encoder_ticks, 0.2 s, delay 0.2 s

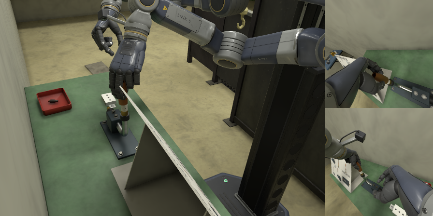R joints 81 80 -80 91 126 -66 1, 460 -260 236, -21 68 -70, 96 29 0, 13, tips 15 27 124, 15 67 125, 6 43 74, -10 40 66, -21 39 60. L joints -69 72 48 65 -86 -98 56, 511 -66 205, 0 0 -100, -70 -72 0, 17, tips 16 -30 124, 24 -62 126, 7 -61 126, -10 -43 56, -22 -42 51. Torso joints 572. Base. Camera 720 545 607, -39 -72 -58, -89 45 4
2971,2956,1138,3085,3476,1295,2061,13,15,27,124,15,67,125,6,43,74,-10,40,66,-21,39,60,1262,2870,2595,2786,1068,935,2685,17,16,-30,124,24,-62,126,7,-61,126,-10,-43,56,-22,-42,51,572,0,0,2048

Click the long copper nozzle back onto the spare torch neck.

2971,2955,1137,3085,3476,1296,2061,12,15,27,124,15,67,125,6,43,74,-10,40,66,-21,39,60,1280,2898,2606,2706,1021,872,2837,2,18,-49,118,22,-52,123,7,-53,123,-10,-44,56,-22,-42,51,572,0,0,2048
